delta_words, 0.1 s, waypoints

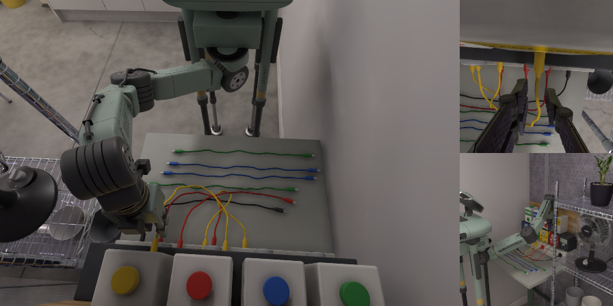R -169 526 95, 0 99 -12, -100 0 -1, 22. Base. Camera 802, -2 89 45, 100 2 0

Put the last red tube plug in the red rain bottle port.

R right 15 up 11 away 50 ccw 4 B501500500
